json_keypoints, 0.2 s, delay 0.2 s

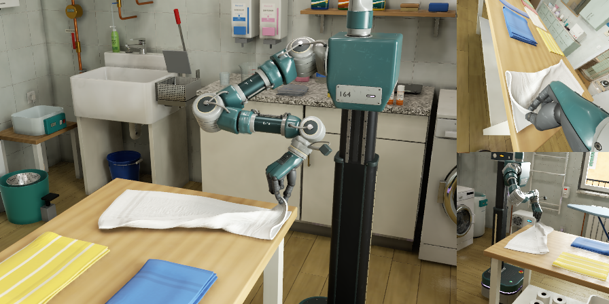R 341 -146 919, 0 0 -100, 71 -70 0, 0, tips 15 36 124, 17 49 124, 6 45 63, -10 43 56, -22 42 51. Camera 1655 241 1566, -87 -36 -34, -38 92 -1
{"arm": {"points": [340.8, -146.2, 1038.7, 333.6, -139.3, 918.7, 347.9, -153.3, 918.7], "thumb": [15.3, 36.5, 124.4], "index": [17.1, 49.0, 123.9], "middle": [6.2, 44.7, 62.8], "ring": [-10.2, 43.2, 55.8], "little": [-22.1, 42.0, 50.5]}}

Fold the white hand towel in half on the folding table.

{"arm": {"points": [341.0, -147.8, 1038.4, 333.2, -140.5, 918.4, 347.3, -154.6, 918.3], "thumb": [20.1, 75.7, 103.2], "index": [24.5, 17.1, 102.8], "middle": [6.1, 44.5, 63.5], "ring": [-10.3, 43.5, 55.7], "little": [-21.7, 42.0, 50.5]}}
